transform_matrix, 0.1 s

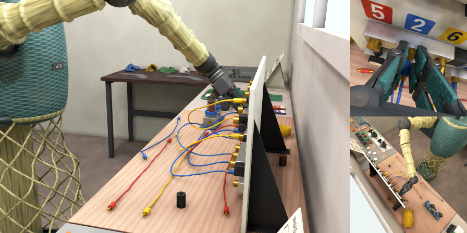R 867 231 188, 68 6 -73, 8 -100 0, 13. Camera 1090 -1113 527, -34 90 -27, 94 35 0
matrix: 0.727 0.081 0.681 0.867 0.057 -0.997 0.057 0.231 0.684 -0.003 -0.730 0.188; gripper: 0.013

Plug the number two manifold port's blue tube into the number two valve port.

matrix: 0.704 0.082 0.706 0.885 0.052 -0.997 0.064 0.232 0.709 -0.008 -0.706 0.188; gripper: 0.000
